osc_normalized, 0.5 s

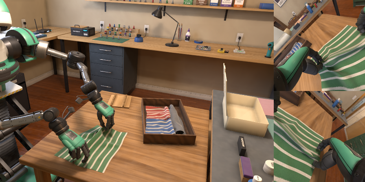R 643 -75 771, 0 0 -100, 100 4 0, 45, tips 15 17 125, 24 77 126, 6 77 125, -10 41 66, -22 39 60. L 644 140 794, 0 -1 -100, -100 3 0, 0, tips 15 -40 123, 23 -55 124, 6 -55 124, -10 -43 56, -22 -42 51. Base. Camera 1146 -629 1425, -36 83 -42, 91 42 4

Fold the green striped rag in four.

[0.006, 0.067, 0.006, 0.007, -0.009, 0.096, 0.41, 0.001, 0.048, -0.006, 0.000, -0.036, -0.006, 0.000, -0.029, -0.006, 0.000, 0.000, 0.000, -0.001, 0.000, -0.007, 0.002, -0.003, -0.002, -0.001, 0.002, -0.096, 1.00, 0.000, 0.000, 0.000, 0.000, 0.000, 0.000, 0.000, 0.000, 0.000, 0.000, 0.000, 0.000, 0.000, 0.000, 0.000, 0.000, 0.000, 0.000]
